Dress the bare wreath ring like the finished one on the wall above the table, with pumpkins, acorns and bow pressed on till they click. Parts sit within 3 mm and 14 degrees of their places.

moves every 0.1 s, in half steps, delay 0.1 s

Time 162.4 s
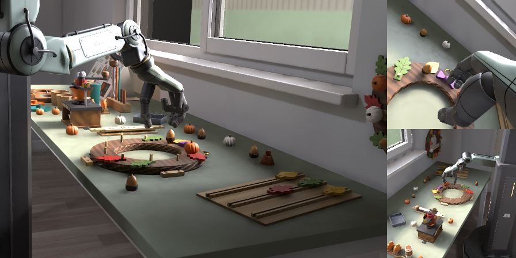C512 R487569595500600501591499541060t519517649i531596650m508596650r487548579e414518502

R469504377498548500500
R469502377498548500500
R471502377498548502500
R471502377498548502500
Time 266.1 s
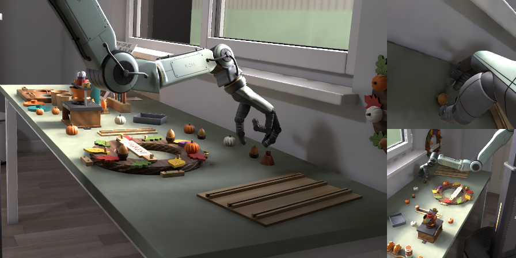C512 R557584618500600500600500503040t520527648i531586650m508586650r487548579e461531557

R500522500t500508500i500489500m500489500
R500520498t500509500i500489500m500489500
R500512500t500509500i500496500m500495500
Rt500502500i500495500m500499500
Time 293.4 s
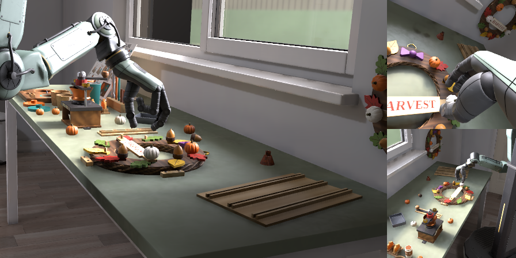C512 R477566582500600500600500495037t520528649i531584650m508584650r486548580e410531505

B500500552
R498500502 B500500556
B500500559
R500500500 B500500561
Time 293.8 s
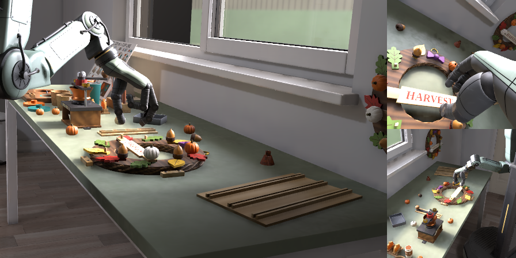C512 R466566595500600500599500512037t520528649i531584650m508584650r486548580e414531507

B500500563
B500500565
B500500567
B500500568
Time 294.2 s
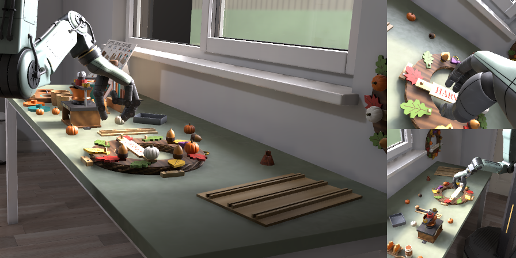C512 R452566607500600500595500531037t520528649i531584650m508584650r486548580e418531511

B500500568
B500500568
B500500568
B500500567
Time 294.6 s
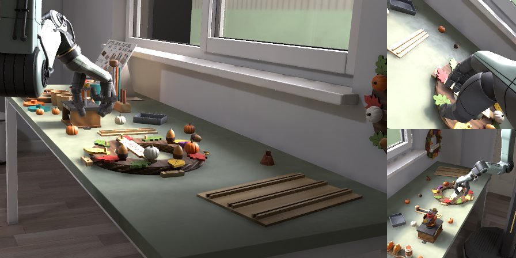C512 R433566616500600500586500551037t520528649i531584650m508584650r486548580e421531515

B500500565
B500500563
B500500560
B500500558
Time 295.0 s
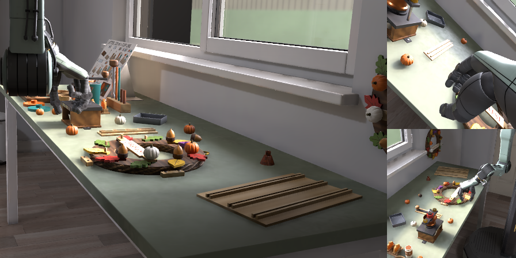C512 R415566621500600500574500567037t520528649i531584650m508584650r486548580e423531519

B500500555
B500500552
B500500548
B500500544
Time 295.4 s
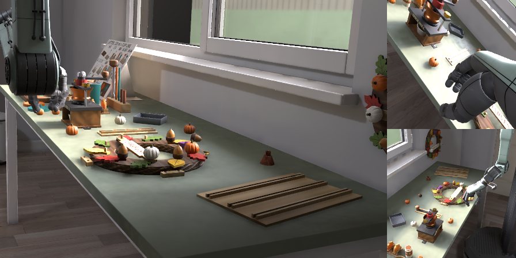C512 R399566622500600500562500579037t520528649i531584650m508584650r486548580e424531523

B500500539
B500500534
B500500529
R502500500 B500500525
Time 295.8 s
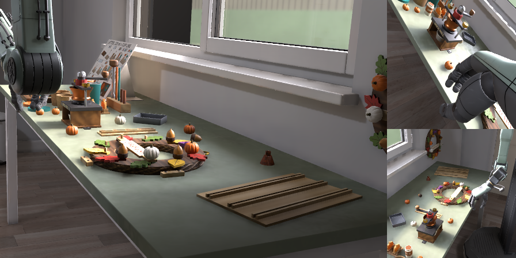C512 R388566622500600500552500585037t520528649i531584650m508584650r486548580e424531526

B500500520
B500500514
B500500508
B501500502
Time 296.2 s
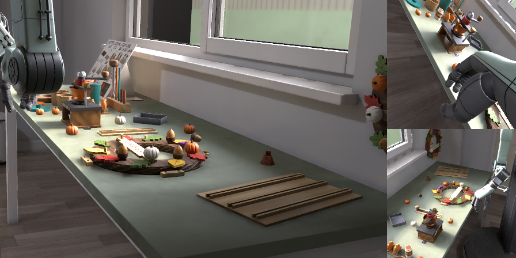C512 R383566621500600500547500588037t520528649i531584650m508584650r486548580e424531527

B503500494
B508500483
B514500472
R504500502 B519499463
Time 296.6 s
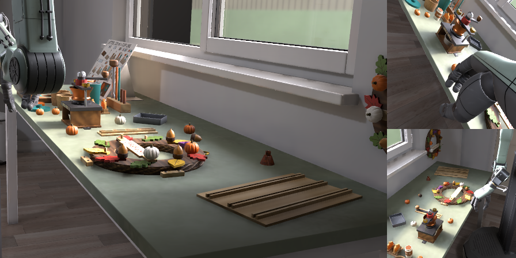C512 R387566623500600500550500587037t520528649i531584650m508584650r486548580e426531529

R504500502500502500500 B523499454
B526499449
B528498444
R502500500 B530498440
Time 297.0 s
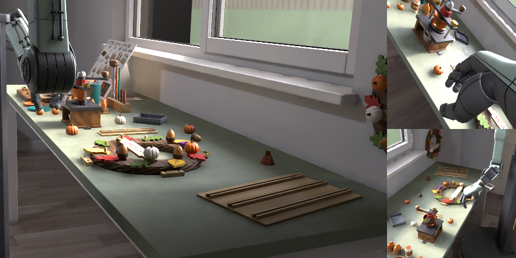C512 R408566633500600500563499578037t520528649i531584650m508584650r486548580e433531533

B531498440
B531498441
B529498443
B527498448
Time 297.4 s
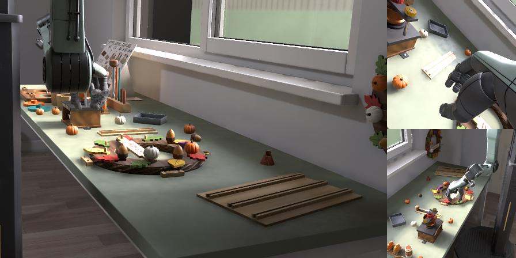C512 R437566640500600500577500564037t520528649i531584650m508584650r486548580e442531538

R498500498 B524499455
B520499463
R498500500 B515499470
B510499479
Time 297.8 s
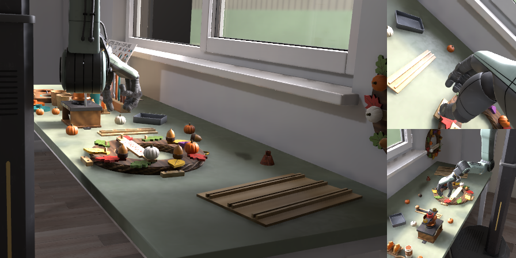C512 R458566642500600500585500553037t520528649i531584650m508584650r486548580e448531540

B504499490
R496500500
hold
hold
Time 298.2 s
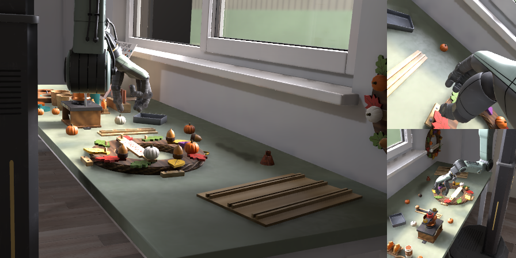C512 R461566642500600500586500551037t520528649i531584650m508584650r486548580e449531540

hold
B500500500
Rt499498500i499504501m500498499
Rt499488502i497515503m499485489
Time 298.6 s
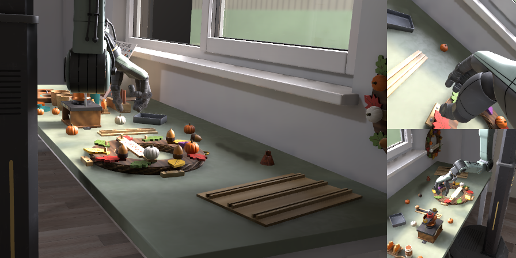C512 R461566642500600500586500551037t520528649i531584650m508584650r486548580e449531540

Rt500474501i496529501m499474470
Rt500466499i492532498m500475454
Rt501471497i492525496m502485459
Ri493513497m501495476
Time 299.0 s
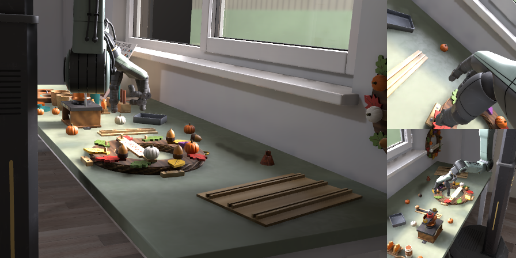C512 R461566642500600500586500551070t519498650i524617651m508555610r486548580e449531540

Rm500497490
Rm500499493
Ri500501500m500500495
hold
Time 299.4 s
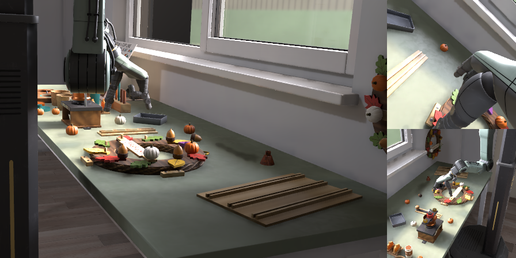C512 R461566642500600500586500551082t520487647i520625648m508552592r486548580e449531540

hold
hold
R513504530502490502500t500507502i500498501
R526508561504482504500t500511501i500495501
